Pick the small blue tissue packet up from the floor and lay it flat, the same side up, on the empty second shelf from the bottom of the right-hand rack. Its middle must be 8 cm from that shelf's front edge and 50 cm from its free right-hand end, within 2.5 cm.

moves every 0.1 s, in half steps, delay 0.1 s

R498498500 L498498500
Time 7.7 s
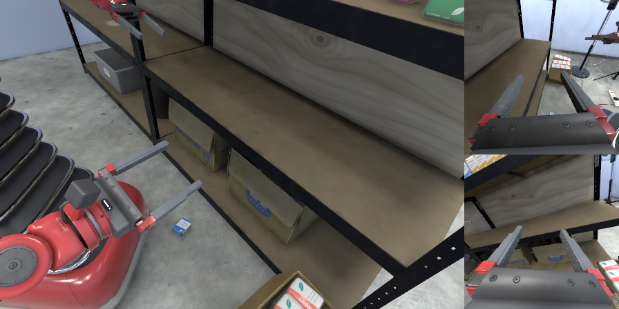C544 R483581329565507576568539438080e397548281 L442573457576529442443487419080e365533460

L506506496498496502500
L513520487496490506500
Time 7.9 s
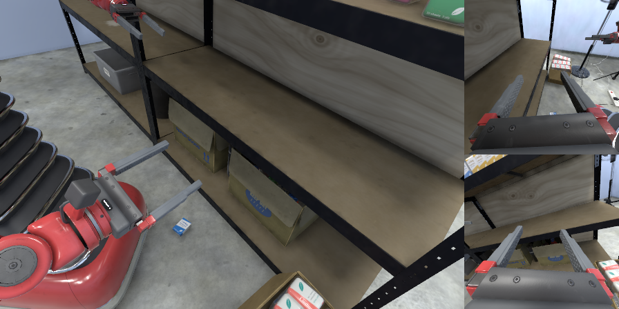C544 R483581329565507576568539438080e397548281 L442573457576529442444487418080e365533459

L528540474493482513500
L539558459489472521500
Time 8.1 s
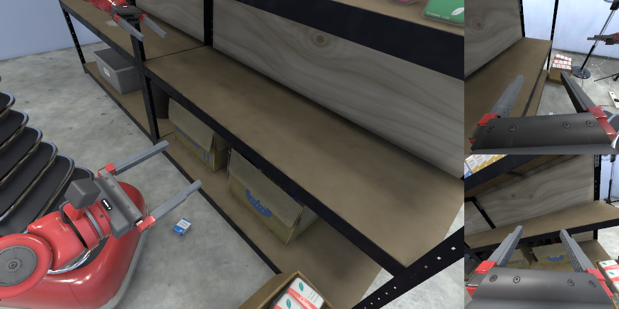C544 R483581329565507576568539438080e397548281 L444576456578530445447484417080e364534457

L548576448486462527500
L555588436484454531500
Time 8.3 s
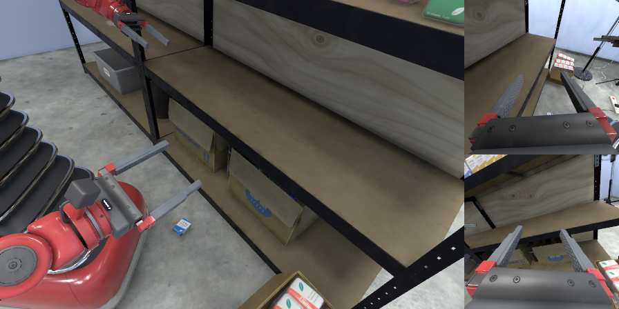C544 R483581329565507576568539438080e397548281 L447580453579533449453479414080e364535456

L555598428482448533500
L553604426483446535500
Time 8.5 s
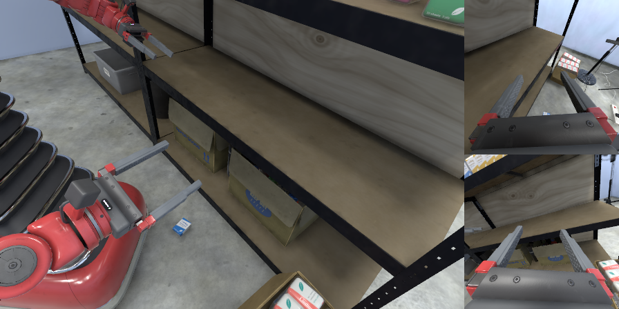C544 R483581329565507576568539438080e397548281 L452587448582538457466471410080e362537450

L545606425483448535500
L535612425481448536500
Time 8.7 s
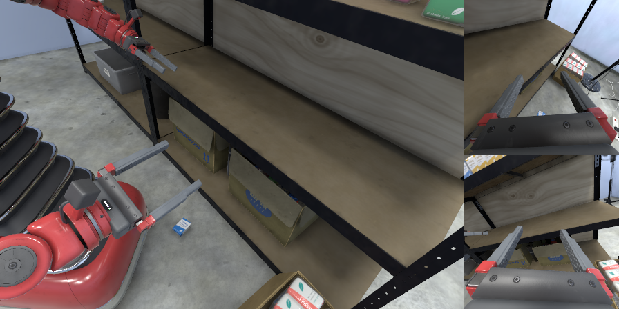C544 R483581329565507576568540438080e397548281 L456596442583544467483464408080e362540445

L523604432484452533500
L514590445488460527500
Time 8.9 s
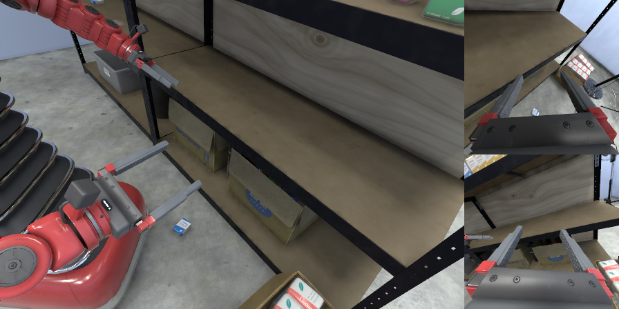C544 R483581329565507576568540438080e397548281 L460608434582552477503457410080e363544440

L506576451490466523500
L505568456491470521500
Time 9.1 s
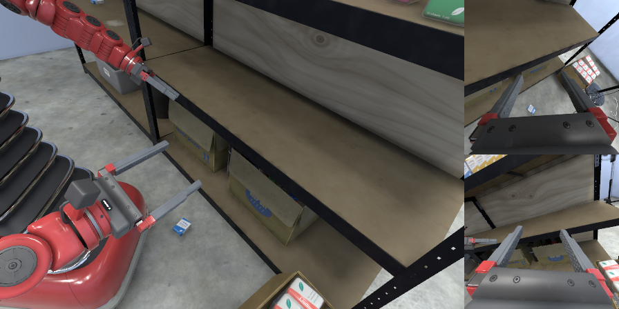C544 R483581329565507576568540438080e397548281 L461613431581556482512455412080e364546440

L503564458494472523500
L499564458498474524500e566512523
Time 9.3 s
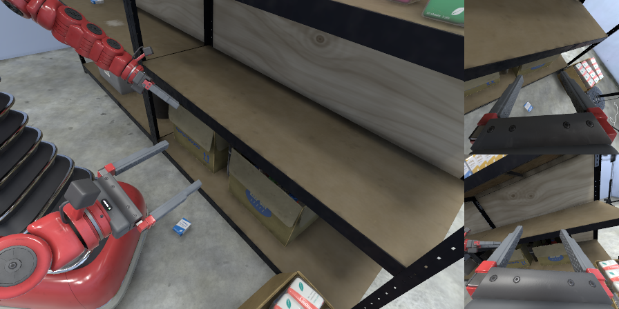C544 R483581329565507576568540438080e397548281 L462618427579559487521453414080e367547440

L495566458500476524500
L496574452502472530500
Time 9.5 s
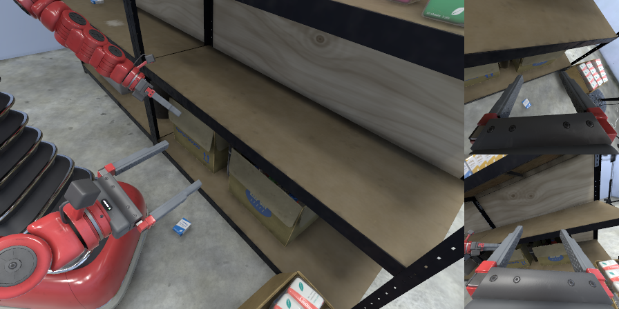C544 R483581329565507576568540438080e397548281 L462623424577564492530454417080e372548443

L495586434505466538500
L492594416509462547500
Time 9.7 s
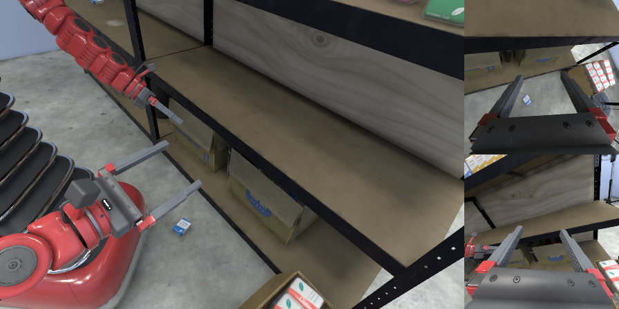C544 R483581329565507576568539438080e397548281 L463631419570571500543458420080e380552439

L485596401514458557500
L478586395518460559500
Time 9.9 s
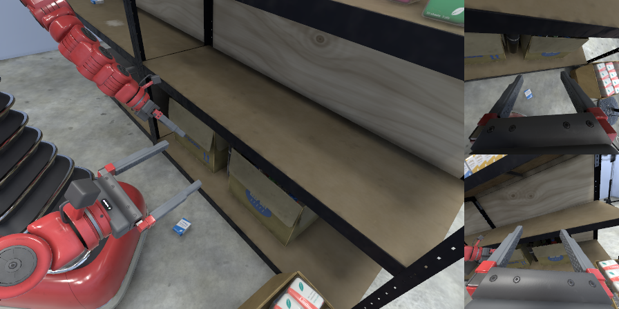C544 R483581329565507576568539438080e397548281 L463637414563577507553464424080e384554435

L476570397518464557500
L477552411518468549500
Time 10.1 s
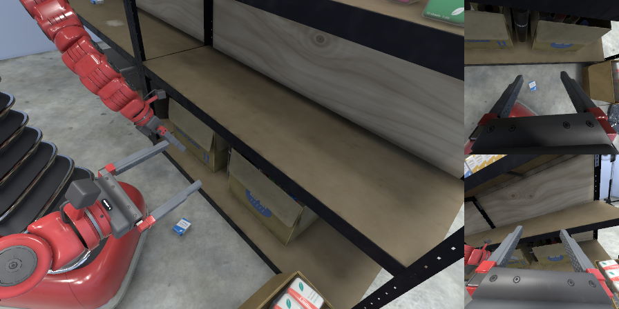C544 R483581329565507576568540438080e397548281 L461646404544587520569481430080e398559417

L483532431515476539500
L486516451512482529500
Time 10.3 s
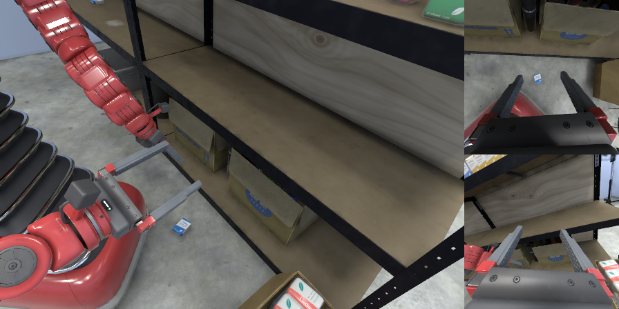C544 R483581329565507576568540438080e397548281 L459650398532591527576493435080e405560406

L494506472
hold
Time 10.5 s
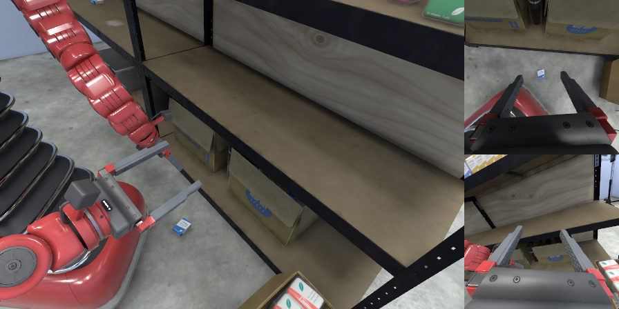C544 R483581329565507576568540438080e397548281 L458650395526592530578498437080e407560402

L500498496
hold
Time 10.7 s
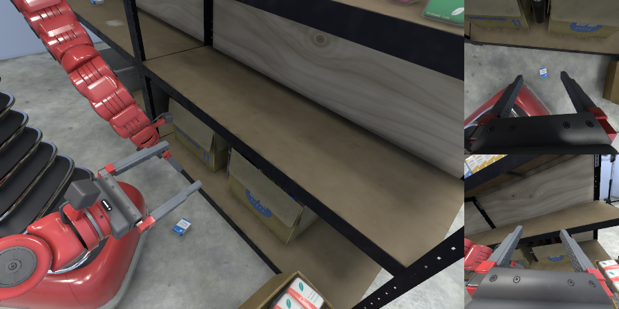C544 R483581329565507576568540438080e397548281 L458651395524592531579500438080e409560399

hold
hold
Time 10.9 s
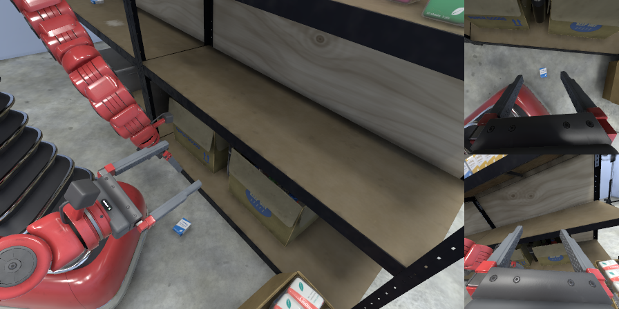C544 R483581329565507576568540438080e397548281 L458650394524592531579500439080e409560399

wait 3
L500496500
hold
hold
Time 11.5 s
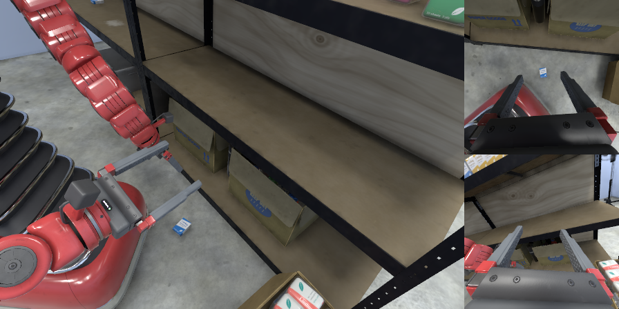C544 R483581329565507576568540438080e397548281 L458650394524592531579500439080e410560399

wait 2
R498500500 L498502500
R500506500e500510500 L498508500e496510498
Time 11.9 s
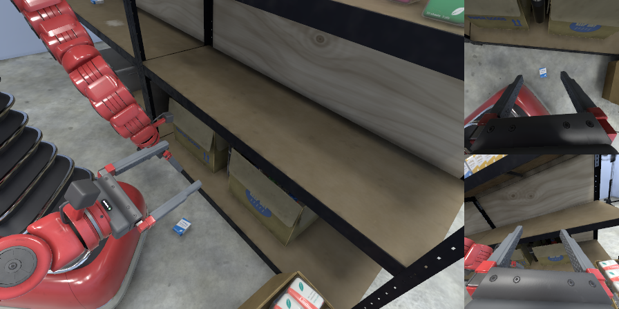C544 R483581329565507576568540438080e397548281 L458650394524592531579500439080e409560399

R500514500e500518500 L500516500e496520498
R500524500e500528500 L500524500e498528500
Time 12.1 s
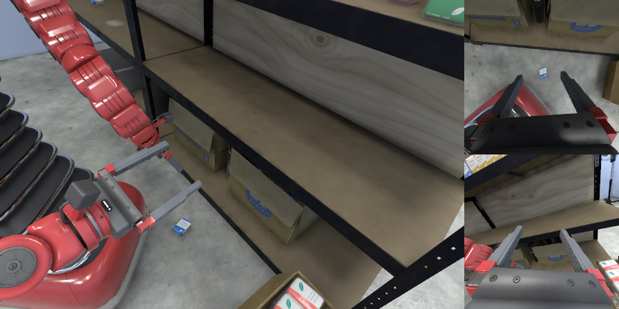C544 R483582329565507576568540438080e397549281 L458651394524592531579500439080e409561399

R498532500e500534498 L500532500e498536500
R498542500e500542500 L498540500e500544500
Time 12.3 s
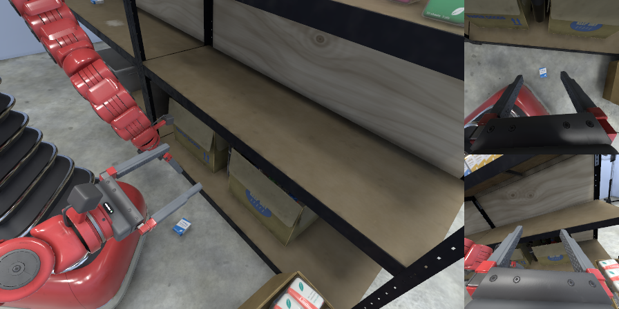C544 R483583329565507576568540438080e397550281 L458653394524592531579500439080e409562399

R498550500e500550500 L498550500e500550500
R498556500e502558502 L500556500e502556498
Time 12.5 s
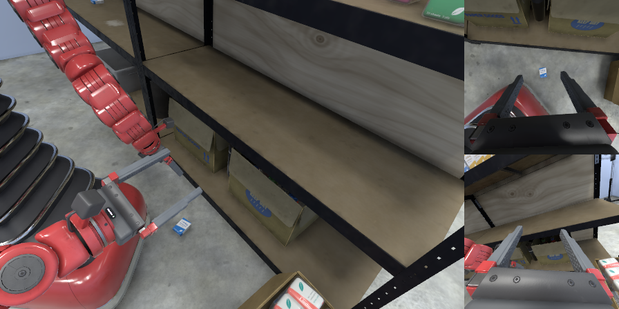C544 R483588329565507576568540438080e397556281 L458657394524592531579500439080e409567399

R498564500e504562504 L500564500e504560496
R498566502e504564504 L500566500e504560496
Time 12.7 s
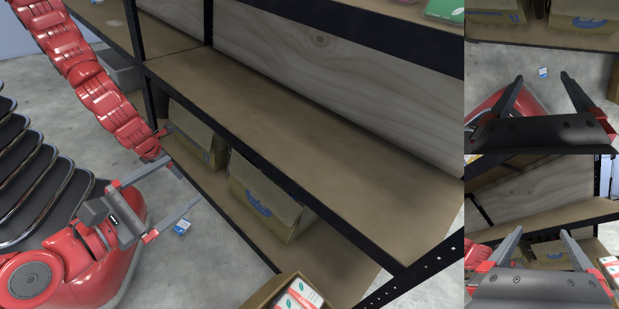C544 R483593329565507576568540438080e398560281 L458662394524592531579500439080e409572399

R498564502e504562504 L500564500e502560498
R498558502e502560502 L498558502e500558500
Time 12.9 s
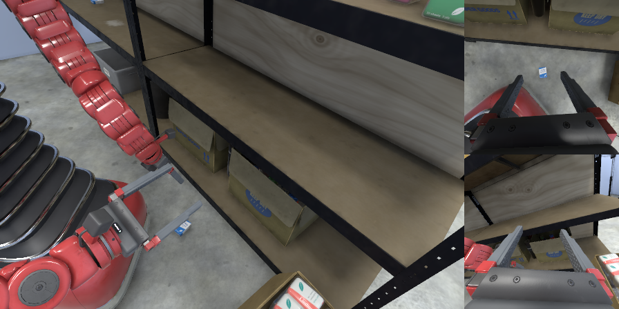C544 R483597329565507576568540438080e398563281 L458666394524592531579500439080e410575398

R498554502e500556500 L498554502e498556500
R500552500e500556502 L498554502e498556500
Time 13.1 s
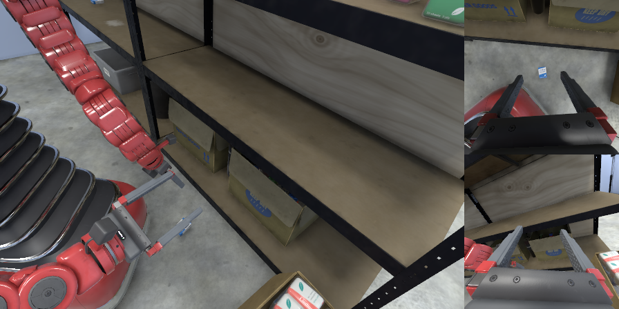C544 R483603329565507576568540438080e398570282 L458672394524592531579500439080e410582398

R500554500e500556502 L498556500e500556500
R500556500e502558502 L498556500e500556500
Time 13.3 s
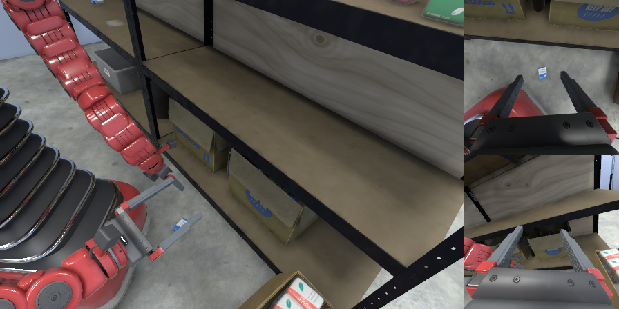C544 R483606329565507576568540438080e398573282 L458676394524592531579500439080e410584398

R498554502e500556500 L498554502e500556502
R498554502e500556500 L498554502e500556500
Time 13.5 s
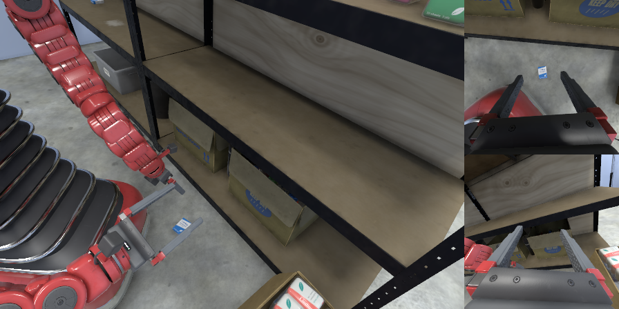C544 R483612329565507576568540438080e398580282 L458681394524592531579500439080e410591398

R498552502e500554500 L500554502e500556500
R498552500e500554500 L500552500e500556500
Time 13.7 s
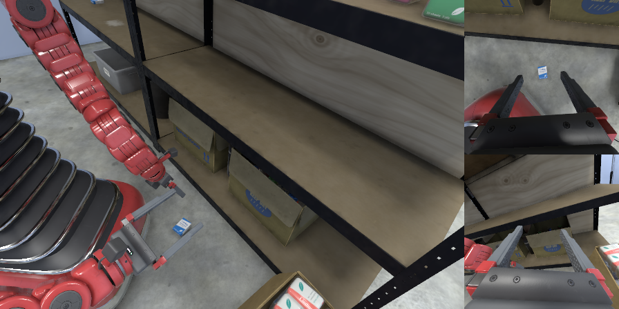C544 R483617329565507576568540438080e398584282 L458686394524592531579500439080e410595398

R500554500e502556500 L500556500e500556500
R500554500e500556500 L498554500e500556502
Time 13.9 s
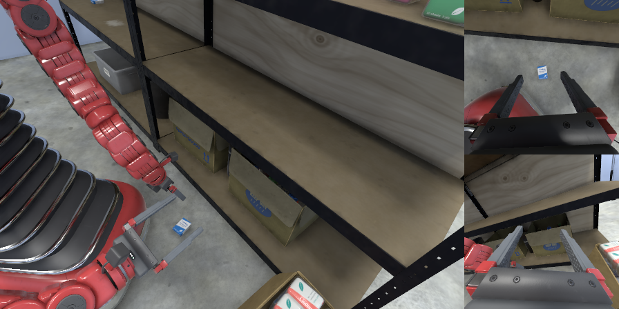C544 R483621329565507576568540438080e398588282 L458690394524592531579500439080e410600398

R500554500e500556500 L498554500e500556502
R498556500e500558500 L500556500e500556500
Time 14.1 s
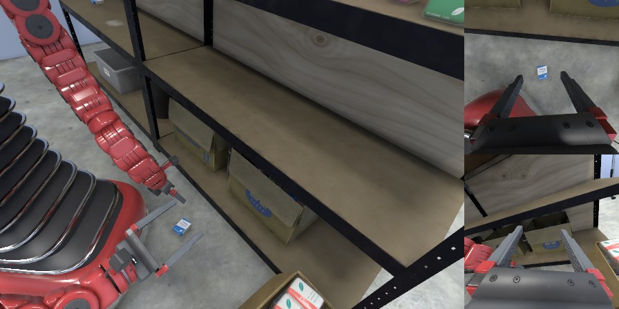C544 R483625329565507576568540438080e398591282 L458694394524592531579500439080e410602398

R498554500e500556500 L500554500e500556500
R498554502e500556500 L500554500e500556500
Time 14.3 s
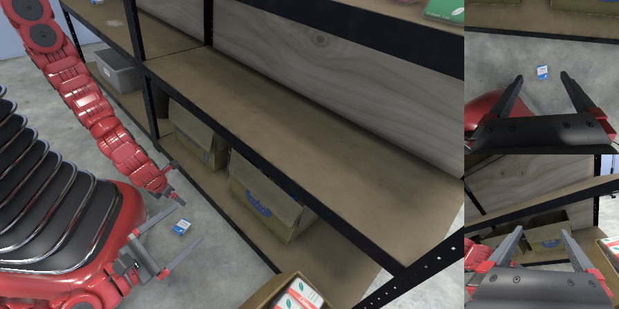C544 R483629329565507576568540438080e398595282 L458698394524592531579500439080e410607398

R500554502e502556500 L498554500e500556500
R498554502e500556500 L500554500e500556500
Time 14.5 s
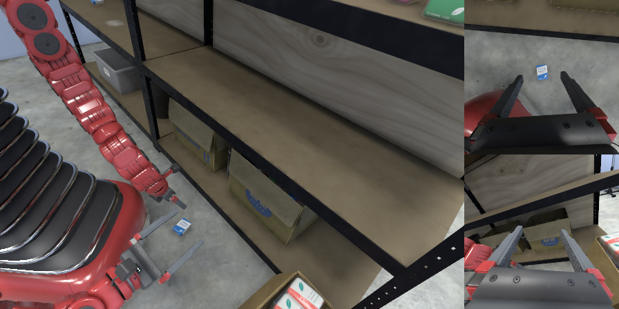C544 R483634329565507576568540438080e398600282 L458703394524592531579500439080e410611398

R500552500e500556500 L500552500e500556500
R498554500e500556500 L500554500e500556500
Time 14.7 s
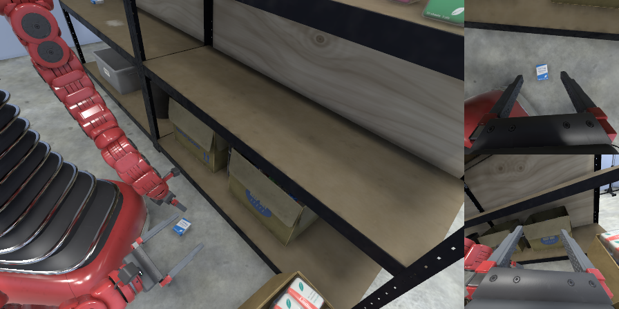C544 R483639329565507576568540438080e398605282 L458708394524592531579500439080e410616398

R500554500e502556500 L500556500e500556500
R498554500e500556500 L500554500e500556500
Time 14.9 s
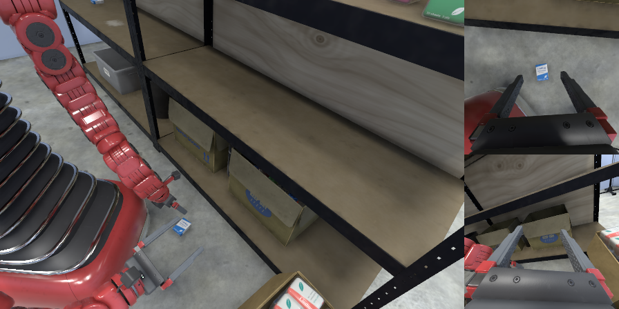C544 R483643329565507576568540438080e398609282 L458712394524592531579500439080e410620398

R500552500e500556500 L500554500e500556502
R498552500e500556500 L498554502e498556502
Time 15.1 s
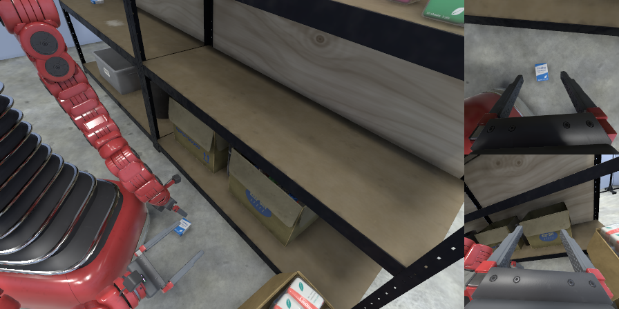C544 R483648329565507576568540438080e398614282 L458717394524592531579500439080e410625398

R500552500e500556500 L500554500e500556500
R498556500e500556500 L500554500e500556500
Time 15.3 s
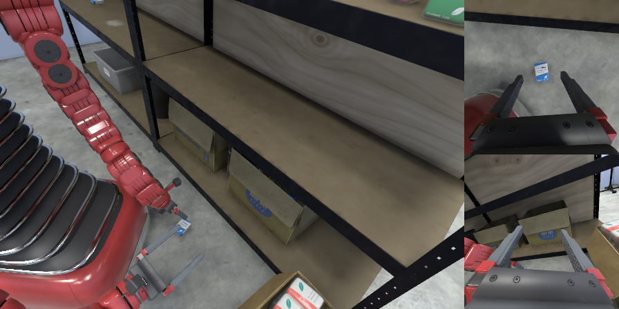C544 R483652329565507576568540438080e398618282 L458721394524592531579500439080e410629398

R500556500e500558502 L500556500e500556500
R498556500e500558500 L500556500e500556500
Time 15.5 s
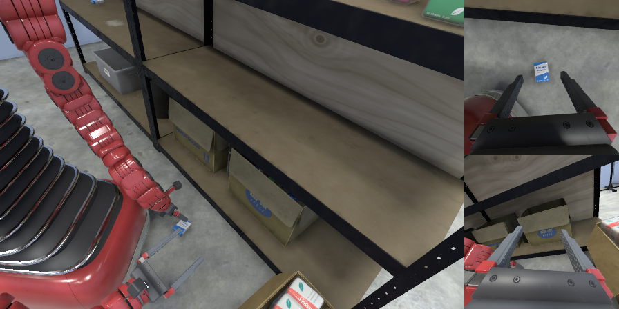C544 R483656329565507576568540438080e398623282 L458726394524592531579500439080e410634398

R500554500e500556500 L500556500e500556500
R500554500e500556500 L500554500e500556500
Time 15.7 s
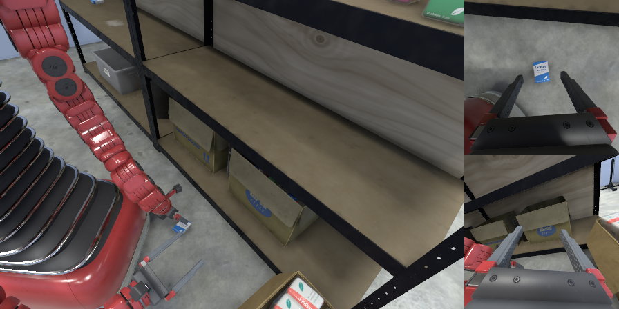C544 R483661329565507576568540438080e398627282 L458730394524592531579500439080e410639398

R500554502e500556500 L500554500e498556502
R498552502e500556498 L498552500e498556502
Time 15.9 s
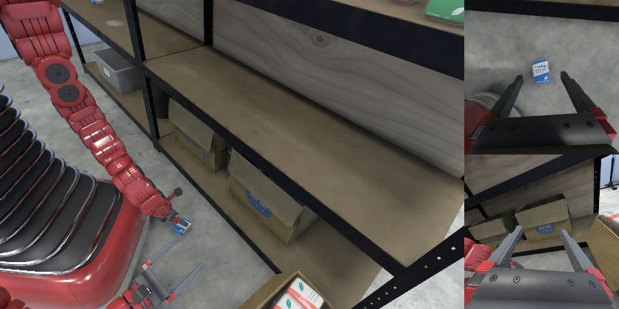C544 R483667329565507576568540438080e398634282 L458736394524592531579500439080e410646398

R498548500e498554496 L498548500e498556504
R498542500e496550494 L500542500e496554506
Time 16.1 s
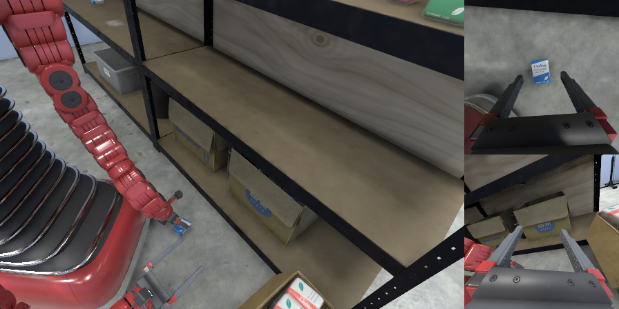C544 R483671329565507576568540438080e398639282 L458740394524592531579500439080e409650398

R500534500e498542496 L502536500e496546504
R500526500e498532498 L502526498e498534502
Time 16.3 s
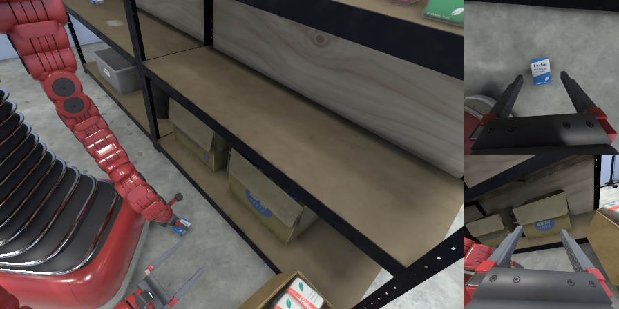C544 R482674329565507576568539438080e398641281 L458743395524592531579500439080e409652399

R500518500e500520500 L502518498e500520500
hold
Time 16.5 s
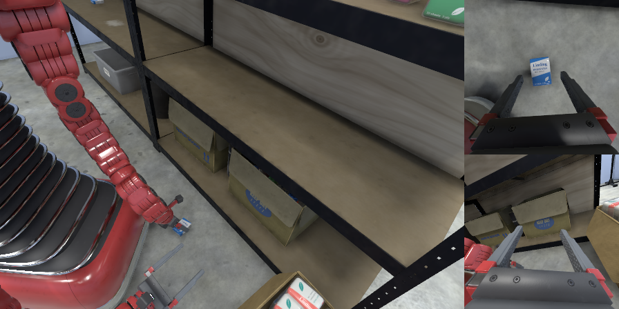C544 R483677329565507576568540438080e397644281 L458746394524592531579500439080e409656399

hold
hold
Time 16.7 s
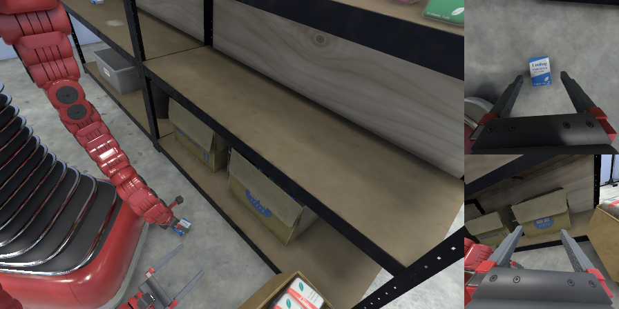C544 R483678329565507576568540438080e397645281 L458747394524592531579500439080e409657399

hold
L503514508500504500500
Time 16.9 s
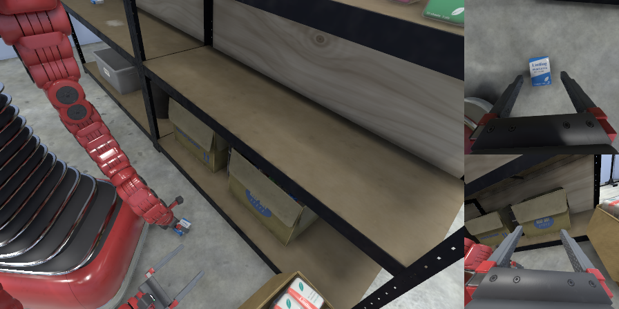C544 R483678329565507576568540438080e397645281 L458747394524592531579500439080e409657399

L505530516500510500500
L507540520500512500500
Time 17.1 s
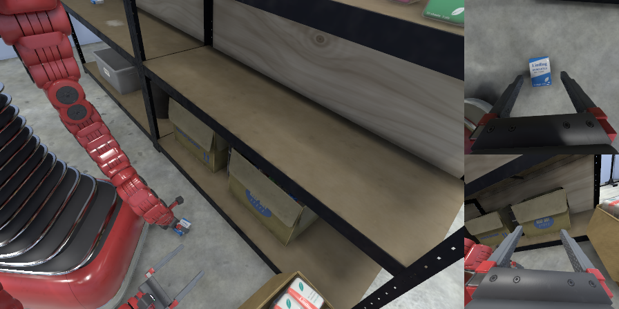C544 R483678329565507576568540438080e397645281 L459749395525592531578500437080e410657399

L507542520500512500500
L507534516
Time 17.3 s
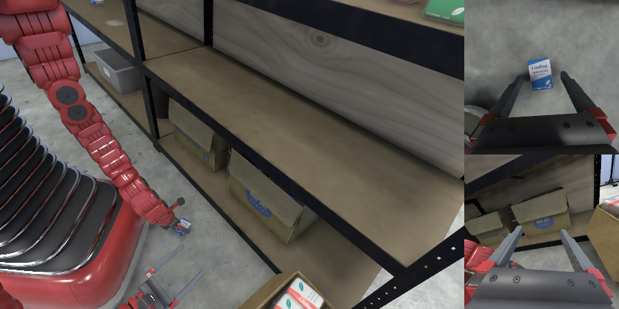C544 R483678329565507576568540438080e397645281 L459752396525592530576501435080e410658399

L505524512
L504514506498502500500
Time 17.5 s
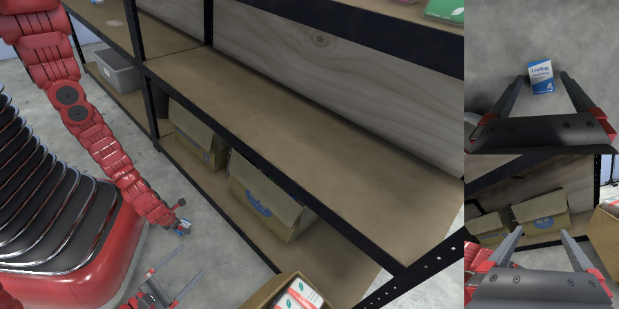C544 R483678329565507576568540438080e397645281 L460755398526592530574501433080e412658399

hold
L500500502
